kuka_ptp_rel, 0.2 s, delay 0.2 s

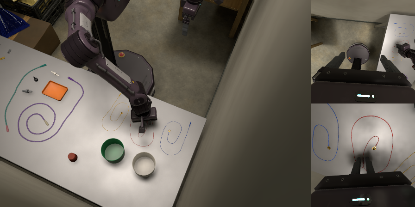R joints -50 131 0 103 -24 12 14, 432 -418 14, 9 5 -99, -88 -47 -10, 15. L joints 153 -12 -135 80 -34 69 -167, 474 -75 371, 0 0 -100, 0 -100 0, 110. Torso joints 699. Camera 647 -816 1208, -17 39 -91, 91 41 1

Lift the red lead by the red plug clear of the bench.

R: PTP_REL {A1 0.00, A2 -0.03, A3 -0.04, A4 0.03, A5 0.03, A6 -0.05, A7 -0.03}
R: GRIP(0.0)
L: PTP_REL {A1 0.03, A2 0.05, A3 0.01, A4 0.06, A5 -0.01, A6 -0.03, A7 0.00}
